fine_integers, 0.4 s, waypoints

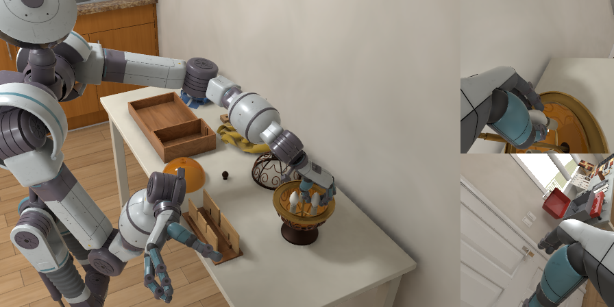R 489 -587 479, 70 -68 -25, -70 -72 0, 119, tips 21 -14 152, 30 130 154, 6 130 155. L 865 6 182, 1 18 -98, -100 8 0, 23, tips 22 -38 152, 33 -81 154, 8 -81 154. Base. Camera 558 -1369 1379, 1 80 -59, 100 1 2
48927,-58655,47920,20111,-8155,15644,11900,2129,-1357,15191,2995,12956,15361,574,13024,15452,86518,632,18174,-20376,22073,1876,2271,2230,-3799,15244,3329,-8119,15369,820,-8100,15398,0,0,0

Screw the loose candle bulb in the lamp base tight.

48968,-58766,47938,20115,-8170,15624,11900,2125,-1353,15192,2996,12954,15362,572,13023,15453,86666,643,18176,-19450,22951,1559,771,2244,-5138,14936,3228,-7435,15187,819,-7352,15116,6,-26,-5
